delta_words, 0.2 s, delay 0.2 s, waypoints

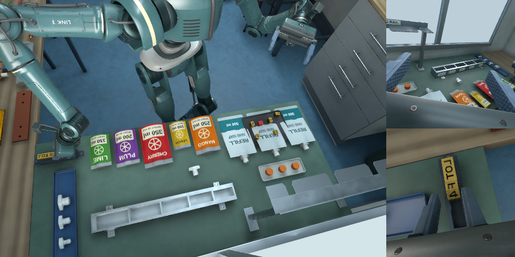R -427 810 278, -59 80 -14, -23 0 97, 32. L 357 537 545, -41 7 -91, -91 -2 41, 110. Base. Camera 879, 7 90 43, 100 -8 0

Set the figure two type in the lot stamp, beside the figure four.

R right 70 up 20 near 40 ccw 12 L up 1 B500500500
